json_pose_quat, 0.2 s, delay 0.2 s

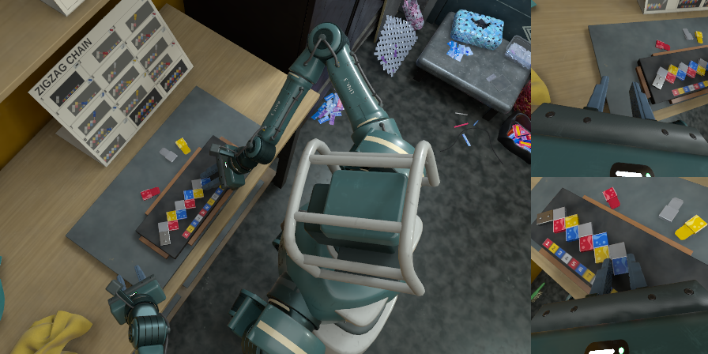R 422 -42 53, 49 49 -72, 71 -70 1, 25. L 405 276 126, 67 -31 -67, -42 -91 0, 35. Base. Camera 92 279 1229, 16 -34 -93, -83 -56 6
{"right": {"position": [0.422, -0.042, 0.053], "rotation": [0.142, -0.855, -0.358, -0.348], "gripper": 0.025}, "left": {"position": [0.405, 0.276, 0.126], "rotation": [0.087, 0.892, -0.197, 0.397], "gripper": 0.035}, "base": [0.000, 0.000, 0.000]}

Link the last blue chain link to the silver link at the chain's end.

{"right": {"position": [0.422, -0.042, 0.057], "gripper": 0.035}, "left": {"position": [0.419, 0.239, 0.121]}}
